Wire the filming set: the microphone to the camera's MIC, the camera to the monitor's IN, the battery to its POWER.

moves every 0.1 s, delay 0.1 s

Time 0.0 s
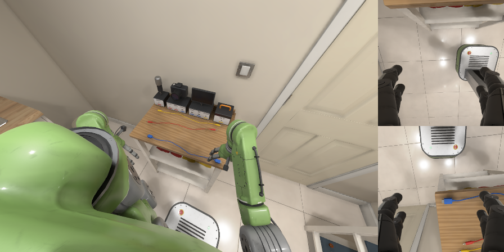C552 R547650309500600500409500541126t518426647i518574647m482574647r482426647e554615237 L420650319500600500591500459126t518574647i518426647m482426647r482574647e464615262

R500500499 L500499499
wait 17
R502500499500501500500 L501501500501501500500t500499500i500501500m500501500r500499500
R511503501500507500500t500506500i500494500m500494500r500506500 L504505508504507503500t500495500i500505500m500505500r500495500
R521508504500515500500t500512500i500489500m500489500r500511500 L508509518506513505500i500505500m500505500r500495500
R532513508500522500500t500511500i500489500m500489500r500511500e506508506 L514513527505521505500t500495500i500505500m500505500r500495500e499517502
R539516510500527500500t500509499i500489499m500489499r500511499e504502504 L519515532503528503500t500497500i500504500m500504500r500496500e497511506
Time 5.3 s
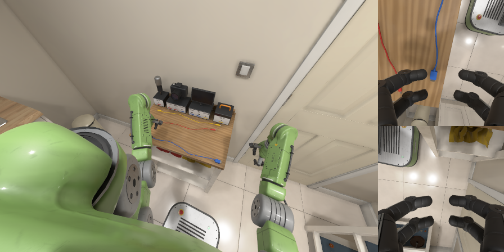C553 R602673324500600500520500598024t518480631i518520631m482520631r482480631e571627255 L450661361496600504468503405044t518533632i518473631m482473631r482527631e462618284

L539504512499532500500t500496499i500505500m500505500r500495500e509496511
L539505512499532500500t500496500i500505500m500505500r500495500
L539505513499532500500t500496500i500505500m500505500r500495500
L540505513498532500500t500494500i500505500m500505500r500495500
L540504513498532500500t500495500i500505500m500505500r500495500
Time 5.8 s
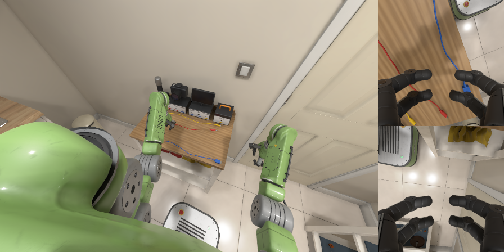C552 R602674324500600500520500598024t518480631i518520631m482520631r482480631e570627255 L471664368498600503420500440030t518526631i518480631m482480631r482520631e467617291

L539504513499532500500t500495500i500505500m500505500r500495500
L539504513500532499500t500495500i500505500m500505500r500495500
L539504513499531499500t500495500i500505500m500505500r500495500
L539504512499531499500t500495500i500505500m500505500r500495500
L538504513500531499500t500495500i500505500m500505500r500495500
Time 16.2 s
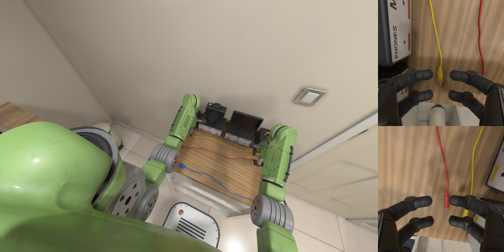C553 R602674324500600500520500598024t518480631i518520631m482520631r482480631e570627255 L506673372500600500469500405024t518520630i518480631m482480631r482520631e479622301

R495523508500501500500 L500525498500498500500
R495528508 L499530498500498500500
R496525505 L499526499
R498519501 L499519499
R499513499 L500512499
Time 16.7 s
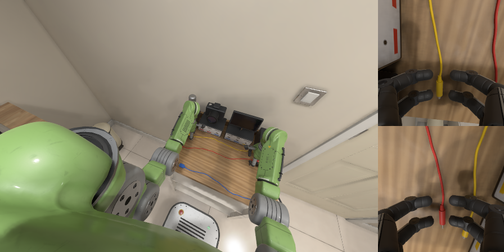C553 R600686327500600499521501598024t518480631i518520631m482520631r482480631e570631256 L506686372500600500472500404024t518520630i518480631m482480631r482520631e479627299

R500508499 L499508499
R500506499 L500506499
R500503499 L500503499
hold
Li500499500
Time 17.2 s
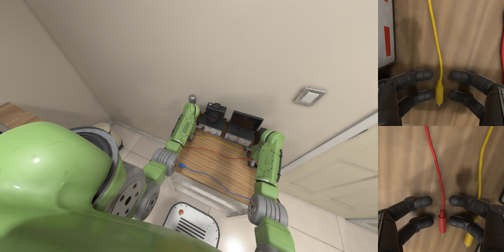C552 R600688328500600500521500598024t518480631i518520630m482520630r482480630e570632257 L506689372500600501472500404023t518520630i518481630m482480630r482520630e479628300

Rt500503500i500497500m500498500r500503500 Lt500498500i500502500m500503500r500497500
Rt500505500i500495500m500495500r500505500 Lt500496500i500505500m500505500r500495500
Lt500496500
Rt500503500i500495500m500495500r500505500 Lt500496500i500504500m500505500r500496500
Rt500503500i500496500m500496500r500504500 Li500504501m500505501r500496501
Ri500496501m500496501r500504501 Lt500497501i500504501r500496501
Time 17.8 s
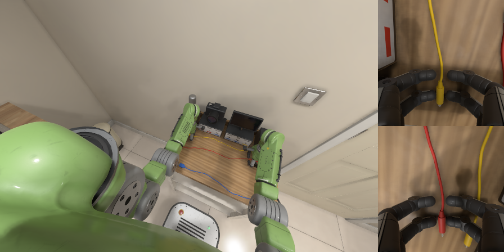C552 R600689328500600500521500598013t518485630i518514630m482515630r482486630e570632257 L506689372500600500471500404014t518515630i518485630m482486630r482515630e479628300

Rt500503501i500496501m500496501r500504501 Li500504500m500505500r500496500
Rt500503500i500496500m500501500r500499500 Lt500496500i500505500m500501500r500501500
Rt500504500i500495500m500501500r500499500 L499502498t500496500i500505500r500501500
Rt500504500i500495500 Lt500496500i500505500
Rt500504500i500495500 Lt500496500i500505500
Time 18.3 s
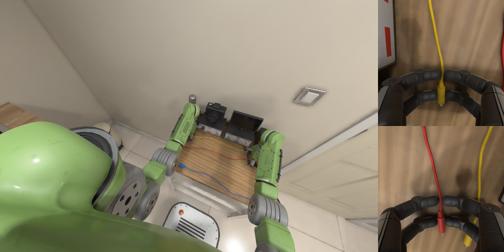C552 R600688328500600500521500598002t518491630i518508630m482513630r482487630e570632257 L506689372500600501471500404001t518510630i518492630m482488631r482514630e479628300

Rt500504500i500495500 Lt500496500i500505500
Rt500504500i500495500 Lt500496500i500505500
Rt500504500i500499500 Lt500498500i500506500
Rt500510493i500484489m500484491r500516491 Lt500490493i500516489m500516490r500484491
Rt500519483i500470474m500470477r500530477 Lt500480483i500529473m500530476r500470477
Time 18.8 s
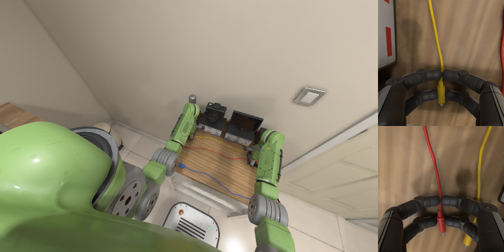C552 R600688328499600500521500598000t518493631i518508631m482512630r482488630e570632257 L506688373500600501471501404000t518508631i518494632m482489630r482513630e479628300

Rt500525474i500463459m500464464r500536464 Lt500473474i500536458m500536463r500463464
Rt500524476i500464461m500465466r500535466 Lt500474476i500535461m500535465r500465466
Rt500523479i500467465m500465468r500535468 Lt500476478i500534463m500535466r500465467
Ri500466465 Lt500476478i500535463
Lt500475477i500536462m500536466r500464467
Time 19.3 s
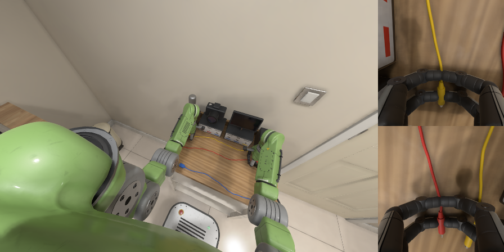C552 R600689327500600500521500598000t518495629i518505629m482510628r482490628e570632256 L506689372500600500471500404000t518505629i518495630m482490628r482511629e479628300

Ri500465464 Lm500537466
hold
Lt501474477
Li500536462r500463466
hold
Li500537461
Li500537460
Lm500537464
R500500499 Lt501474475
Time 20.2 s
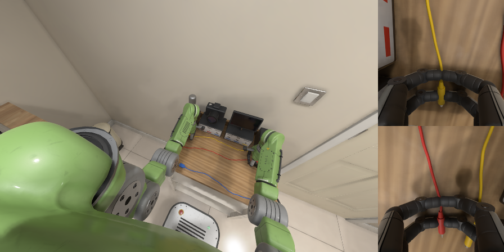C552 R600689327500600500521500598000t518495629i518505629m482510628r482490628e570632257 L506689372500600500471500404000t518505630i518495630m482491629r482511629e479628300

R500493498
R500485496
R502480492 Lt499474476
R503481486500502500500 L499499498t498474477i500536461
R506485475500506500500e500500496 L500490497500501500500e500494500
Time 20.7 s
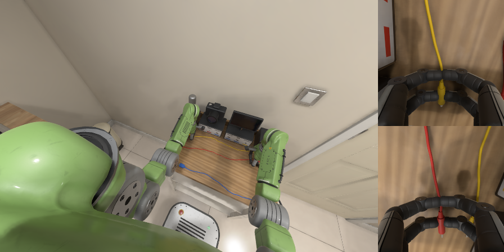C553 R601682324500600500522500598000t518495629i518505629m482510628r482489628e570631254 L506689372500600500471500404000t519506630i518496630m482491629r482511629e479628299

R509488464500510500500 L501481495500504500500t499474476
R512489454500512500500 L505480493500510500500
R513490448500513500500 L508486489500517500500
R516492447499512500500 L512490486500524500500
R518495448499510500500t501524478 L516494484500529500500
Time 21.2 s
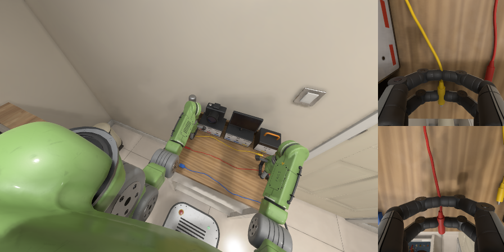C552 R608677301500600501541499591000t518495629i518505629m482510628r482489628e566634238 L509682368500600500450500414000t518506630i518496630m482491629r482511629e479626297

R519497451499508500500 L517496483500531500500
R518498455499507500500 L517497482500532500500
R514498463499506500500 L517496482500533500500
R510499472499505500500 L518496482500533500500
R505499485 L521497483499532500500
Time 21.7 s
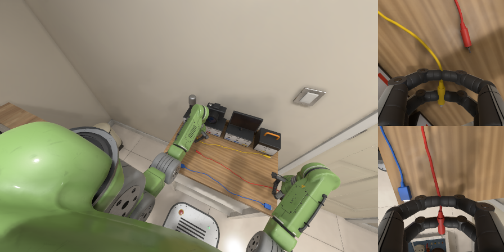C552 R616676280499600501552500585000t519494629i518505629m482510628r482489628e562634229 L519680359500600501410500457000t518506630i518496630m482491629r482511629e481626292

L523498484499532500500
L525498486500533500500
L526499486500533500500
L526498486500532500500
L526498485500532500500
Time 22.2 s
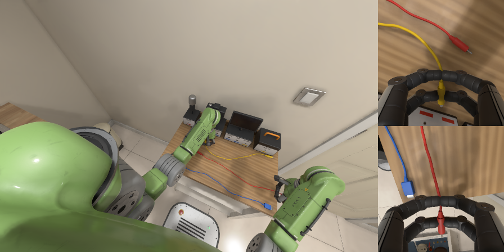C552 R616676279499600500553500585000t519494629i518505629m482510628r482489628e562634228 L531679352500600500400500509000t518506630i518496630m482491629r482511629e485624290

L526498485500532499500
L526498486500532499500
L526499486500533499500
L527499485500533500500
L529500483500532500500
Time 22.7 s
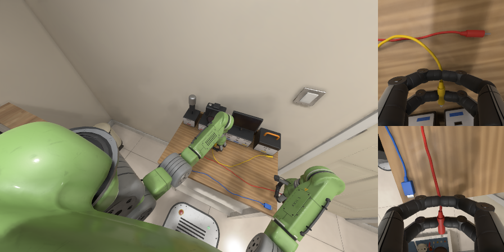C552 R616676279500600500553500585000t519494629i518505629m482510628r482489628e562634228 L547679344500600500427500568000t518506630i518496630m482491629r482511629e493621290

L531501482500532500500
L533502480500532500500
L534501479500532499500
L534502478499533499500
L535502479500533499500
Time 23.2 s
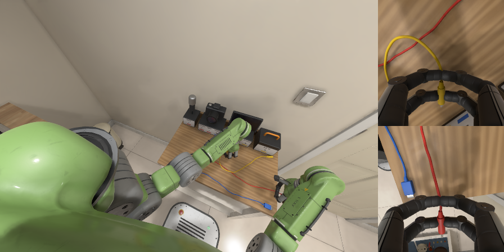C552 R616676279500600500553500585000t519494629i518505629m482510628r482489628e562634228 L565680334499600500478500598000t518506630i518496630m482491629r482511629e503618289

L535502479500532499500
L535502478500531499500
L537504477500525499500
L537507477500517499500
L529509482500510499500
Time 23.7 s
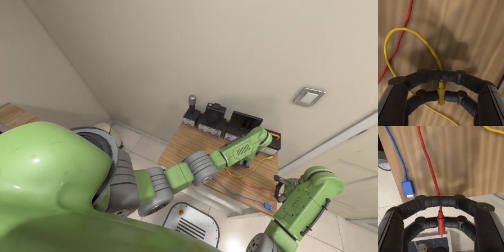C552 R616676279500600500553500585000t519494629i518505629m482510628r482489628e562634228 L583682324500600500525500597000t518506630i518496630m482491629r482511629e514613288

L519511488500505499500
L508514494500502499500
L501514498
L498509500
hold
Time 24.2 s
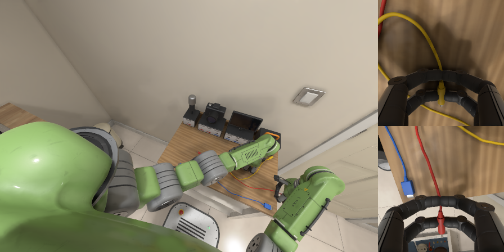C552 R616676279500600500553500585000t519494629i518505629m482510628r482489628e562634228 L590689320500600500532500595000t518506630i518496630m482491629r482511629e521612288

L499500500
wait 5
R499499500
hold
hold
Lt501475477i500536461m500536465
Lt501482484i500527474m500528477r500471477
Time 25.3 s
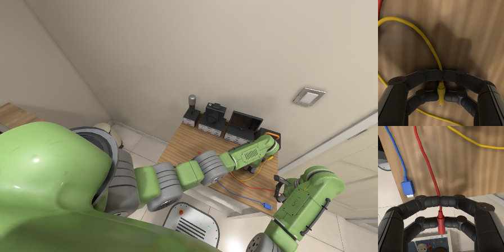C552 R616676279499600500553500585000t519494629i518505629m482510628r482489628e562634229 L591689320500600500532500595000t518506630i518496630m482491629r482511629e522612288

Lt500500496i500504493m500508494r500491494
Lt500514500i500485500m500490501r500508501
R498499500 Lt500516501i500482500m500487501r500511501
Lt500515502i500480502m500486502r500512502
Lt500507501i500491501m500490501r500510501
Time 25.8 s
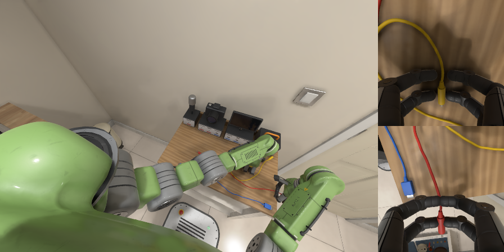C552 R616676279499600500553500585000t519494629i518505629m482510628r482489628e562634228 L591689320500600500532500595024t519521630i518480630m482480630r482520630e522612288

Lt500504501i500498501m500494501
hold
Lt500501501r500502501
Lt500500501m500499501
Lt500495499i500505499m500504499r500496499
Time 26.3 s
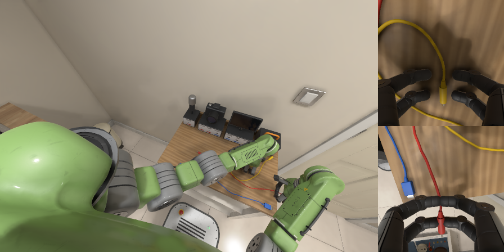C552 R616676279499600500553500585000t519494629i518505629m482510628r482489628e562634229 L591689320500600500532500595030t519524631i518478630m482475630r482525630e522612288

Lt500490496i500512495m500512495r500488495
Lt500485493i500519490m500520490r500480490
L499499499t500488494i500517490m500518490r500482490
Lt500507503i500490504m500493504r500507504
Lt500512506i500484508m500489507r500511507
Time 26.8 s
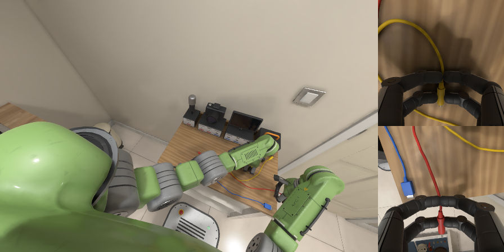C552 R616676279499600500553500585000t519494629i518505629m482510628r482489628e562634228 L591689320500600500532500595001t519511625i518494623m482488625r482513625e521612288

Lm500487507r500512507
Lm500494503r500505503
hold
Lm500499500r500501500
hold
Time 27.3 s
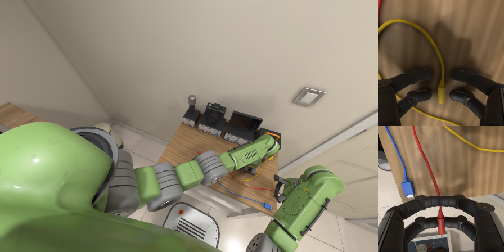C552 R616676279499600500553500585000t519494629i518505629m482510628r482489628e562634228 L591689320500600500532500595027t519522631i518479630m482478631r482522631e522612288

hold
hold
hold
Lt500499500
hold
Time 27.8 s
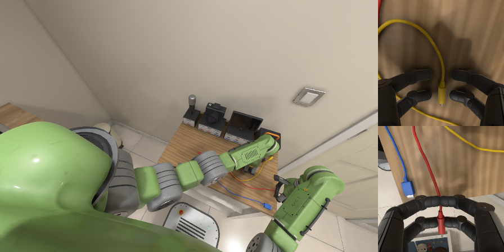C552 R616676279499600500553500585000t519494629i518505629m482510628r482489628e562634228 L591689320500600500532500595027t519522631i518479630m482478631r482522631e522612288

L498497500m500500501r500500501
L498491500
L499482500t500499499i500503499m500503499r500497499
L498473499t500494497i500510496m500511495r500489495
R499499499 L494473500500495500500t500499499i500503499m500504498r500496498
L486482502500484501500t500501501i500498501m500499501r500501501
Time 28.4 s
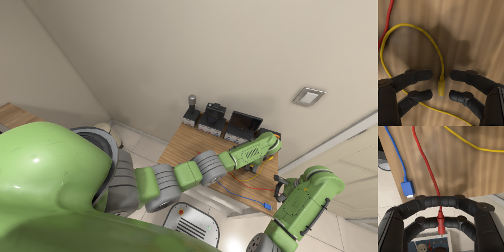C552 R616676279499600500553500585000t519494629i518505629m482510628r482489628e562634228 L590683320500600500532500595022t519520629i518482629m482481630r482519630e520611287

L480491504500475501500
L477496506500470500500
L475498507500468500500
L474498506500468500500
L474498506500468501500
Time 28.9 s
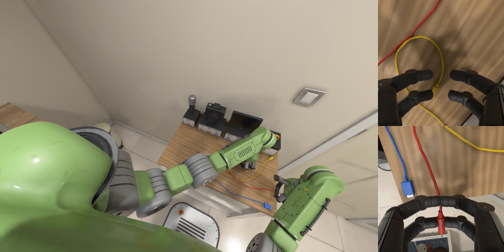C552 R616676279499600500553500585000t519494629i518505629m482510628r482489628e562634228 L581677322500600500489500599024t519520630i518480630m482480631r482520631e512615286

L474498506500468501500
L474498506500468500500
L474498506500468500500
L474499506500468500500
L475498506500468500500
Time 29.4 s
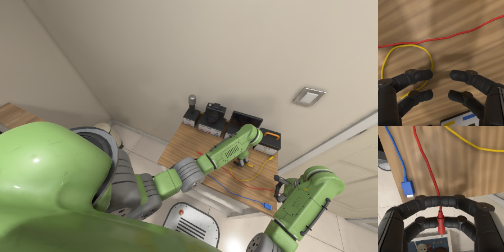C552 R616676279499600500553500585000t519494629i518505629m482510628r482489628e562634228 L566676326500600500431500572024t519520630i518480630m482480631r482520631e500622285

L475498506500468501500
L475498506500468501500
L475498506500468500500
L474498506500468500500
L474498506500468500500
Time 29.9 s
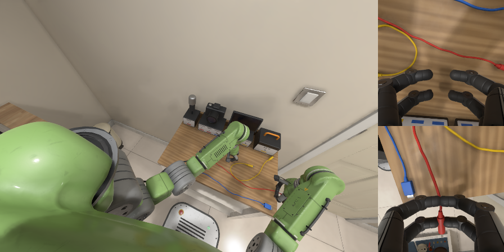C552 R616676279499600500553500585000t519494629i518505629m482510628r482489628e562634228 L555676329500600501404500526024t519520630i518480630m482480631r482520631e493625283

L474498506500468500500
L474498506500468500500
L475499506500468501500
L475499506499468501500
L475498506500468500500
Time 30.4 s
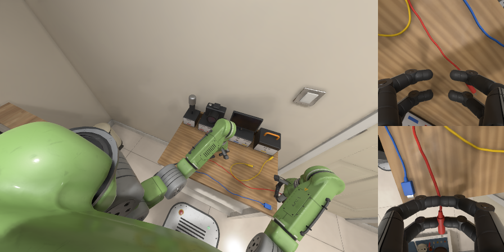C552 R616676279499600500553500585000t519494629i518505629m482510628r482489628e562634229 L540675333500600500407500462024t519520630i518480630m482480631r482520631e485630281

L475498505500469500500
L476498505500470500500
L479498505500473500500
L483498504500478501500
L489499502500486501500
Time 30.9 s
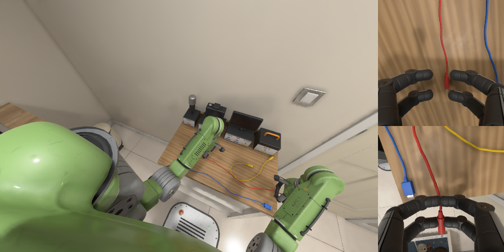C552 R616676279499600500553500585000t519494629i518505629m482510628r482489628e562634229 L529674336500600500440500420024t519520630i518480630m482480631r482520631e480632279

L494500501500494500500
hold
hold
L500499499
L499505498500502500500
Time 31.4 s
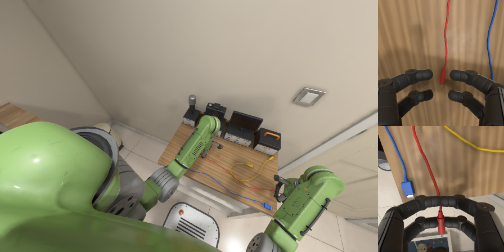C552 R616676279500600500553500585000t519494629i518505629m482510628r482489628e562634228 L526674336500600500447500415024t519520630i518480630m482480631r482520631e479633279

L496517496500506500500
L495525495500507500500
L496527495500506500500
L498523497
L499517498
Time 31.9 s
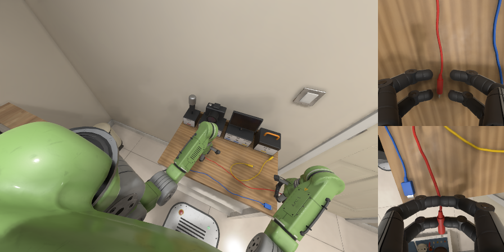C552 R616676279500600500553500585000t519494629i518505629m482510628r482489628e562634229 L525686335500600500440500420024t519520630i518480630m482480631r482520631e477637276

L499512499
L499508499
L499505500
hold
L499502499500501500500
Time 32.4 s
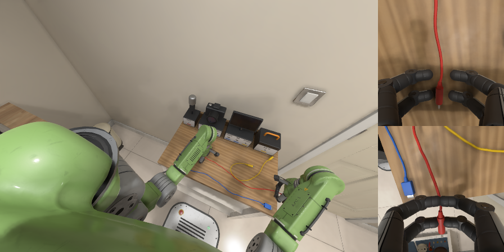C552 R616676279500600500553500585000t519494629i518505629m482510628r482489628e562634229 L525689335500600500440500420024t519520630i518480630m482480630r482520630e477639276

hold
Lt500495500i500505500m500505500r500495500
hold
hold
Lt500497501i500504501m500504501r500496501
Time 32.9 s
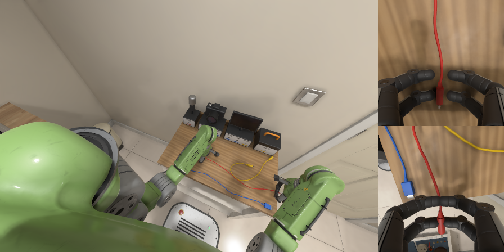C552 R616676280499600500553500585000t519494629i518505629m482510628r482489628e562634229 L525689335500600500439500421016t519516630i518484630m482484630r482516630e477639276

Li500504501m500504501r500496501
Lt500497501i500504501m500504501r500496501
Lt500497500i500505500m500505500r500495500
Lt500496500i500505500m500500499r500500499
Lt500496500i500505500
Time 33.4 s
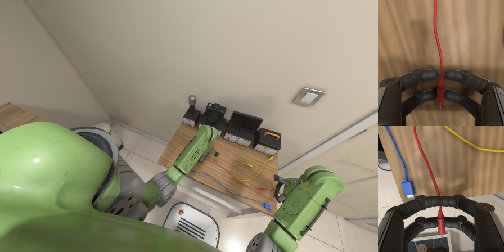C552 R616676280500600500553500585000t519494629i518505629m482510628r482489628e562634229 L525689335500600500439500421007t519512631i518489631m482488631r482513631e477639276

Lt500496500i500505500m500499500
Lt500497500i500505500
Lt500497500i500505500
Lt500496500i500505500
Lt500501500i500505500r500500501
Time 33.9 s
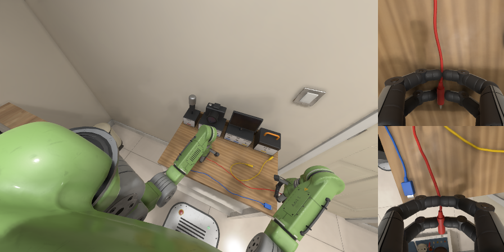C552 R616676280500600500553500585000t519494629i518505629m482510628r482489628e562634229 L526689335500600500439500421000t519509631i518494631m482486631r482513630e477639276

Lt500491494i500514491m500515492r500486493
Lt500481484i500528475m500529478r500472479
Lt500473475i500535460m500536464r500465465
hold
Lt500474477m500535468r500466468
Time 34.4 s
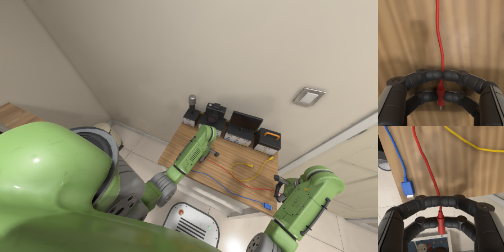C552 R616676279499600500553500585000t519494629i518505629m482510628r482489628e562634229 L525689335500600500439500421000t518507629i518495630m482490628r482510628e477639276

Li500536462m500535468r500465468
Lt501475477
Lt501474476i500537460m500536467
Lr500464468
Li500538459m500537466r500464467
hold
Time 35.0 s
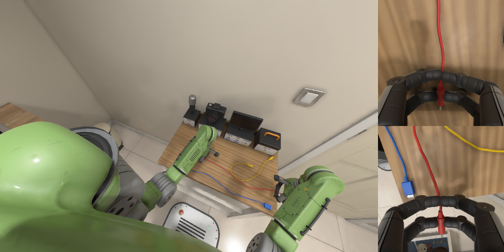C552 R616676280500600500553500585000t519494629i518505629m482510628r482489628e563634229 L525689335500600500439500421000t517505629i518494630m482490628r482510628e477639276

Lt502475477i500539459r500464466
hold
hold
R487498505500499500500 L499492499
R474497511500497500500 L498483500t502474476m500538465r500463466
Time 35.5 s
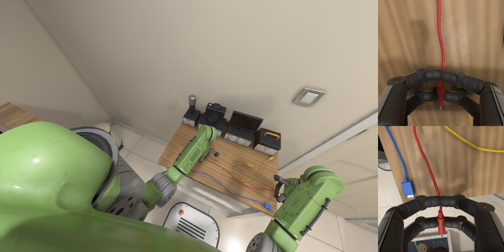C552 R616676280500600500553500585000t519494629i518505629m482510628r482489628e563634229 L525689335500600500439500421000t517505629i518495631m482490629r482510629e477639276

R461497515500495499500 L495479503500503500500i500539457r500463465
R453496518500495500500 L489481507500507500500t502473475
R448496521500494500500 L479486514500514500500t502473474
R448496524500492500500 L470491521500520500500
R449498527500488501500 L464492528500526500500i500539456m500538463r500462464
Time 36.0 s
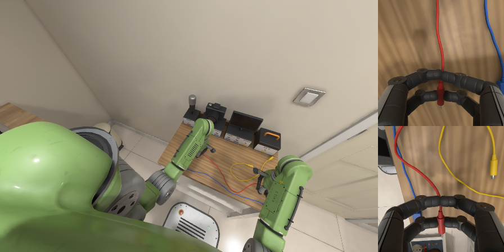C552 R591674290501600499543500590000t519494629i518505629m482510628r482489628e557635225 L517680341500600500425500434000t517505630i518495632m482490629r482510629e476635278

R452498531501484501500 L462493531500529500500
R453499532501482501500 L468496533500531498500
R454499533500481501500 L477500533499532495500
R458500535500479501500 L482502533499533493500
R464500539501476501500e498495533 L483503532500532492500
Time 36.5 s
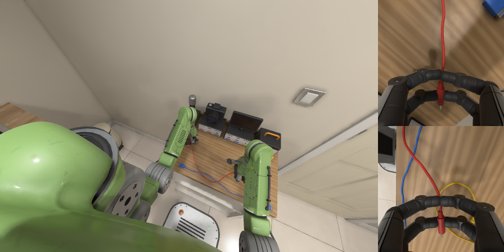C552 R566674307501600499511501599000t519494629i518505629m482510628r482489628e557635235 L502679358507600497402506484000t517505630i518495632m482490629r482510629e474630288

R471500542501473501500e498493537 L484504532501532492500
R477500543501471501500e497491540 L485504531502531492500
R481500543501471501500e497490539 L487502528502528492500
R484500540501472501500 L490501524502523493500
R487500532501477501500 L498500522502514496500
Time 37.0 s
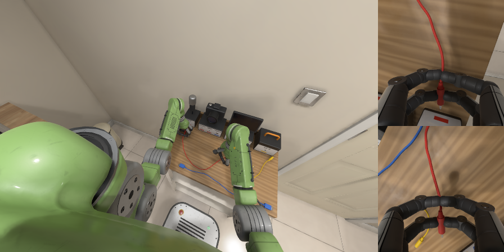C553 R554675329500600499462501592000t519494629i518505629m482510628r482489628e555630254 L495681373518598491409520535000t517505630i518495632m482490629r482510629e471625302

R491499522501484501500 L505499520
R495499511501491500500 L506498511
R500499503
L501499498
hold
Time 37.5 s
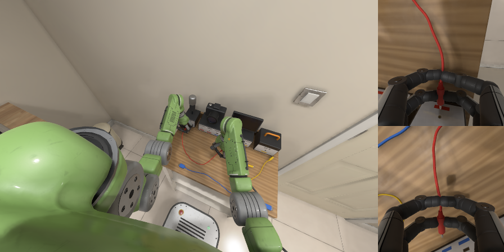C553 R551675335500600499448501585000t519494629i518505629m482510628r482489628e553628259 L497681379519598492410521539000t517505630i518495632m482490629r482510629e472623307

R500499499
hold
R501500499
hold
hold
